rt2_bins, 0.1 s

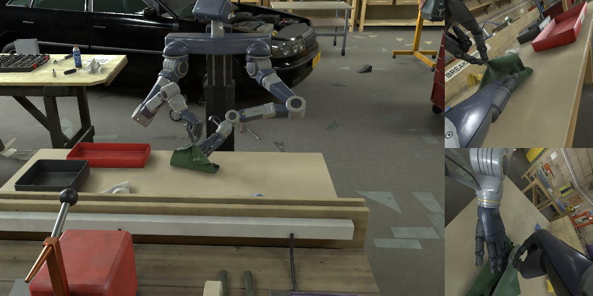R 477 -80 953, 20 -5 -98, 24 97 0, 0, tips 15 40 123, 16 54 124, 7 45 63, -11 43 56, -22 42 51. L 410 -41 819, 10 -22 -97, -77 61 -22, 30, tips 55 -104 75, 27 -143 97, 4 -153 102, -18 -145 98, -39 -123 85. Base. Camera 2239 151 1744, -90 -5 -43, -6 100 -1

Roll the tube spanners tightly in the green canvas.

0 128 128 128 128 128 128 255 128 128 128 128 128 128 128 128 128 128 128 128 128 128 128 128 128 128 128 129 128 176 128 128 128 128 128 128 128 128 128 128 128 128 128 128 128 128 128 128
